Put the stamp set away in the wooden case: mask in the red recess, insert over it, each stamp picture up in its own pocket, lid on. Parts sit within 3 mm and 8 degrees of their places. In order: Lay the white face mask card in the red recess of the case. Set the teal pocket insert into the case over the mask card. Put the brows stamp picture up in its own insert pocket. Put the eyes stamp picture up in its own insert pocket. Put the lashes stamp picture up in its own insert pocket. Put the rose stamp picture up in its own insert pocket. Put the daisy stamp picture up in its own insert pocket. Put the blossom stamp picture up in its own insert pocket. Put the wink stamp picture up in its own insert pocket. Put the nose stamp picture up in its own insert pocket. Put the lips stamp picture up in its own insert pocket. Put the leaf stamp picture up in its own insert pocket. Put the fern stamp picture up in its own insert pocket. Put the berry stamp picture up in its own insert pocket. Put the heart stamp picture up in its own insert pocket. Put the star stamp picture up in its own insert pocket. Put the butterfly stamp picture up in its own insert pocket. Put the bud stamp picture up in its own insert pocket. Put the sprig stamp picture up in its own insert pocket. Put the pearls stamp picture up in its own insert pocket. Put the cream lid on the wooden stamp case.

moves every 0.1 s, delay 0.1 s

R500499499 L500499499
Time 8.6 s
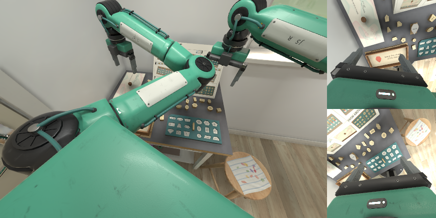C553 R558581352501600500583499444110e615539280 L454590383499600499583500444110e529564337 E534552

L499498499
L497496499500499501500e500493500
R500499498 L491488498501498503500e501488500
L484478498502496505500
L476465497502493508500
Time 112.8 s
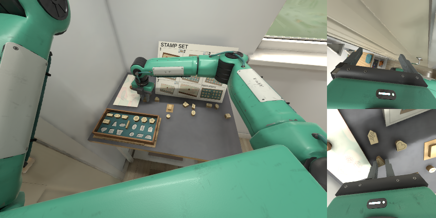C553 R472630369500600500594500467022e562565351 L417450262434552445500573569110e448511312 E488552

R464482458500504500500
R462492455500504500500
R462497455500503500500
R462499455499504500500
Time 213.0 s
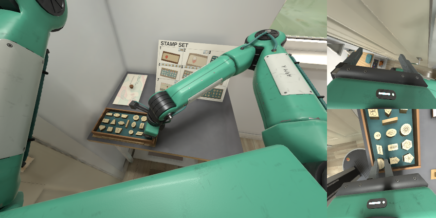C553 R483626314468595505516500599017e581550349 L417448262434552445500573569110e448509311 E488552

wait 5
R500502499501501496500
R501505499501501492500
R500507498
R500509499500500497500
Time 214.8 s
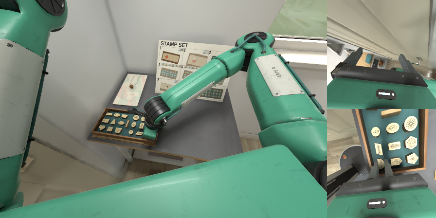C553 R483633314476597506516498599019e576552350 L417449262434552445500572569110e448509311 E488552

hold
hold
R500496499
R500488499
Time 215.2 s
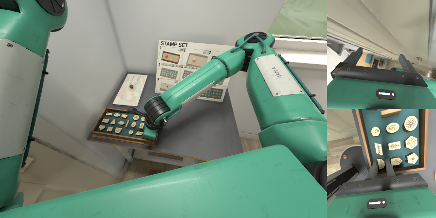C553 R483633314476597505516499599024e576552350 L417449262434552445500573569110e448509311 E488552

R499482499
R499479499
R499484501500501500514
R498492505500504499500
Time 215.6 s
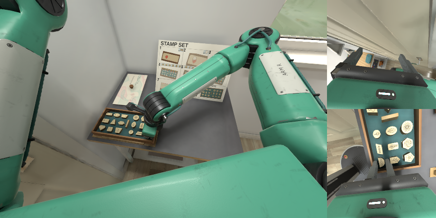C553 R483626314476597506517498599024e577547350 L417448262434552445500573569110e448509311 E488552

R494498515500510498500
R487500530500519498500e490497501
R482500543499528497500
R479500552498534496500
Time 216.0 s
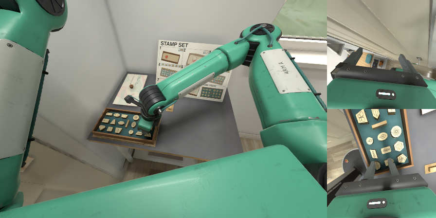C553 R479625324480597510537498593038e573546350 L417448262434552445500573569110e448509311 E488552

R477500557497537496500
R477500559496538496500
R477499559496539497500e471504501
R477499558496538498500e468505500
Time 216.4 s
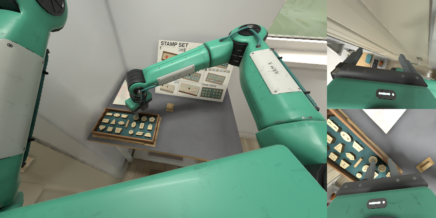C553 R470625349492599512580499560038e562548351 L417448262434552446500573569110e449509311 E488552

R476499558496538498500
R476499559496538499500
R477500559496538499500
R477501559496538500500
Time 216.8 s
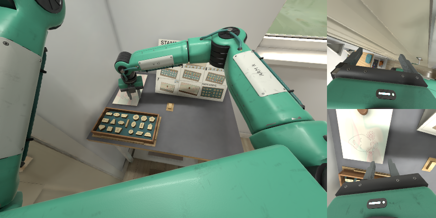C553 R460624374500600507600499507038e546551350 L417448262434552446500572569110e449508310 E488552

R478502555497536501500
R481504548497531501500
R486506536498524501500
R492506522500515501500
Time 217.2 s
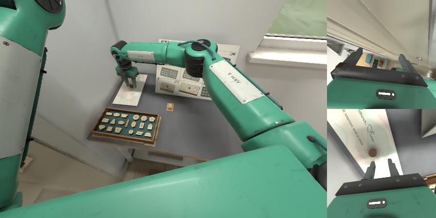C553 R451625396502600500591498459038e526559345 L417448262434552446500572569110e449508310 E488552

R497505510501507501500
hold
hold
hold
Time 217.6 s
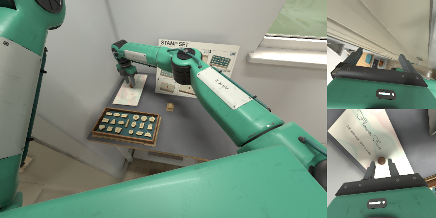C553 R449627400500600499586499450038e522561343 L417448262434552446500572569110e449508310 E488552

hold
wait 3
R502498499
hold
hold
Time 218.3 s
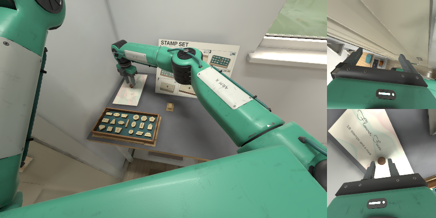C553 R450627401501600500587500450038e523561343 L417448262434552445500573569110e449508310 E488552

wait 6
R500503498
R500508498500499500500
R501511498
R501511499
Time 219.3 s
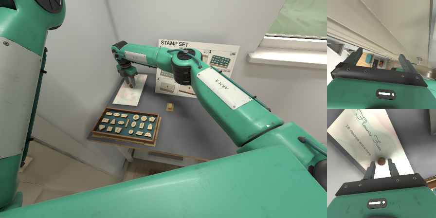C553 R450629400501600500587499451038e522563343 L417448262434552446500572569110e449508310 E488552

R501508499
R500504499500500501478
R501501498
hold
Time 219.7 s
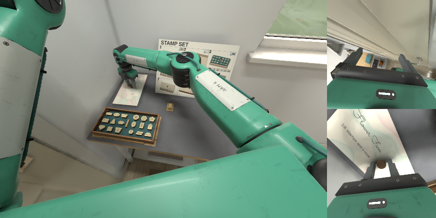C553 R450633400500600500587500451025e522564343 L417448262434552446500572569110e449508310 E488552

R501499499
R501498499
R503494496500498500500
R507487492501495500500
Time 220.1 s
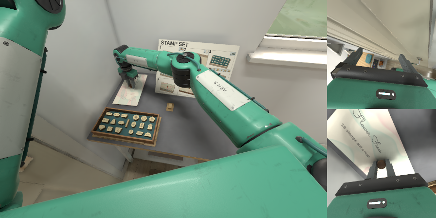C553 R450633400500600500587500451025e523564344 L417448262434552446500572569110e449508310 E488552

R516474484501488500500
R523465474500481500500
R527469467499477500500
R526480462499476500500
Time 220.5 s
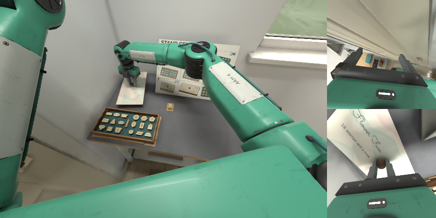C553 R457622392500600501596500470025e541554349 L417448262434552445500573569110e449508310 E488552

R523490459499475500500e538487505
R519495458499474500500e531490503
R515498456499474500500
R511498455500475500500
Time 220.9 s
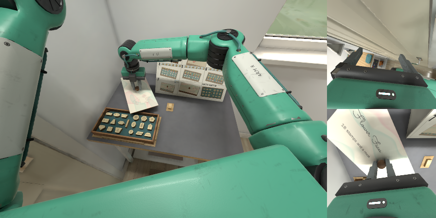C553 R466620375500600500600500507025e556550351 L417448262434552445500573569110e449509311 E488552

R506499453500475500500
R500498453499475500500
R495498453499474500500
R491498455500474500500
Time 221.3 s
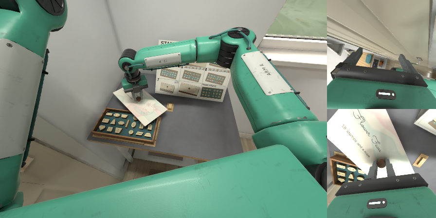C553 R468620356500600500590500544025e559549351 L417448262434552445500573569110e448509311 E488552

R487499455500475500500
R483498456500475500500e479498498
R481498460500477500500e476498498
R482499465500479500500e476501497
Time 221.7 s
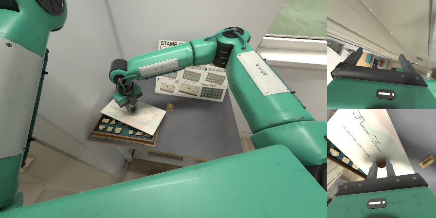C553 R462619338500600500567500574025e551547350 L417448262434552445500573569110e449509311 E488552

R487502476499485500500e483503498
R493505487499492500500
R497504495
R500506498
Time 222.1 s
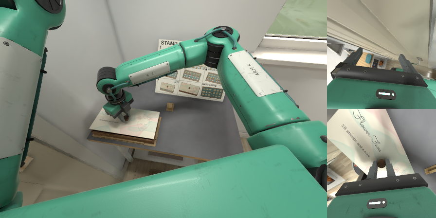C553 R457621329500600500552500585025e546549350 L417448262434552446500572569110e449509311 E488552

R501503499
hold
hold
hold
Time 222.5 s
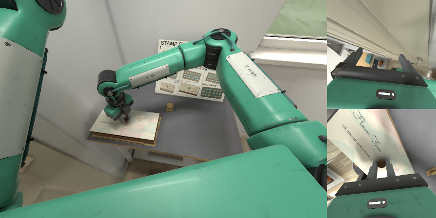C553 R457622329500600499552500585025e546550350 L417448262434552445500573569110e449509311 E488552

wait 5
R500499499501500500500
R499499499503500499500
R499498499504501499500
R499498499503501499500
R500500499
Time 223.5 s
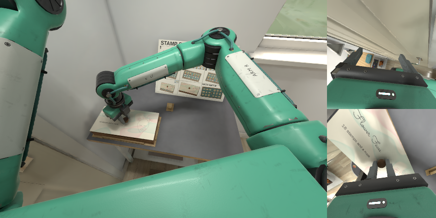C553 R457622329501600504553496585025e544548349 L417448262434552445500573569110e449509311 E488552

R501502499
R501503499
R500503499501500500500
R500503499
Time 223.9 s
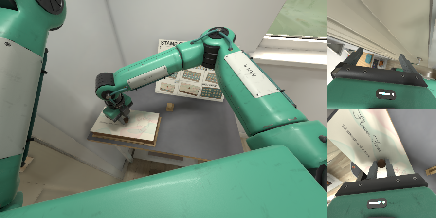C553 R457624329502600504553496585025e543549349 L417448262434552445500573569110e449509311 E488552

R500503499
R501504499
hold
R500499499
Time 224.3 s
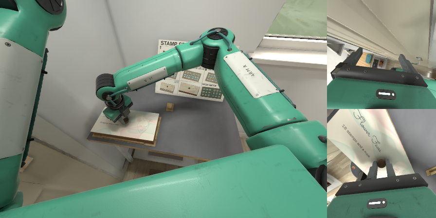C553 R456624329501600505553495585025e543549349 L417448262434552446500572569110e448509311 E488552

hold
hold
hold
hold
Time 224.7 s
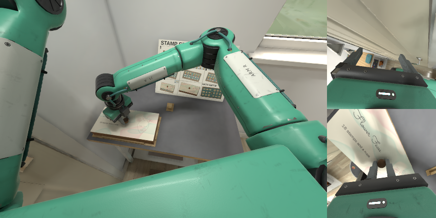C553 R456624329502600505553495584025e543549349 L417448262434552445500573569110e449509311 E488552

hold
R501499499500500500515
hold
hold
hold
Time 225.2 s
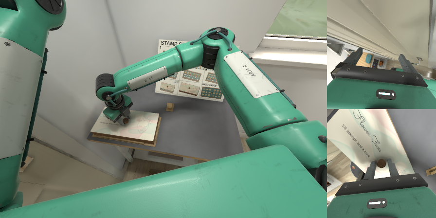C553 R457624329502600505553495584040e543549349 L417448262434552446500572569110e449509311 E488552

R500496500
R500489500
R502477500
R506462500
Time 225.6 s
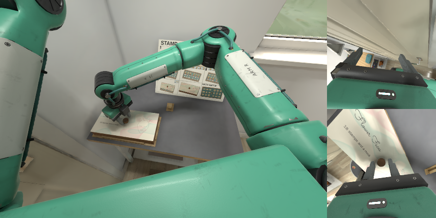C553 R457617329502600504553495584040e544546349 L417448262434552445500573569110e449509311 E488552

R513452502500500500539
R525448505
R535455507
R538468507
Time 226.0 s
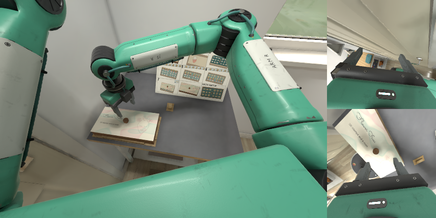C553 R466599331501600505553495584079e556536349 L417448262434552445500572569110e449509311 E488552

R532481506e533490498
R521492504
R510498501
R503500499
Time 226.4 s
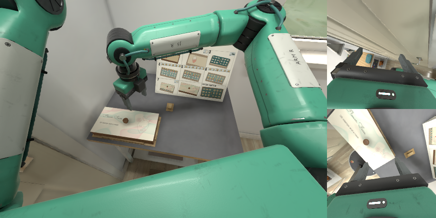C553 R476594333501600504553496584079e566533348 L417448262434552445500573569110e448509311 E488552

hold
hold
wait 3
R499500500
hold
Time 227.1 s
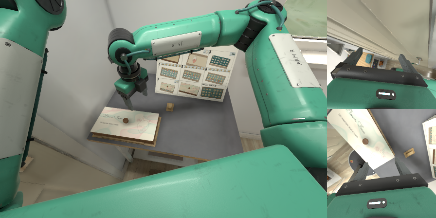C553 R476594333502600504553495584079e566533348 L417448262434552445500573569110e448509311 E488552

hold
hold
hold
hold
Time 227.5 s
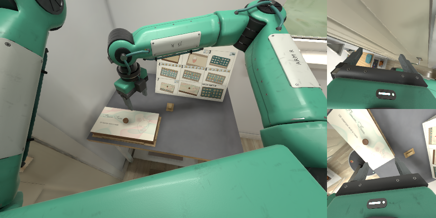C553 R476594333502600504553495584079e566533348 L417448262434552445500573569110e448509311 E488552

hold
hold
hold
hold
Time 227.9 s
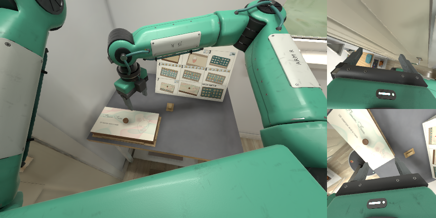C553 R476594333502600504553495584079e566533348 L417448262434552445500573569110e448509311 E488552

done
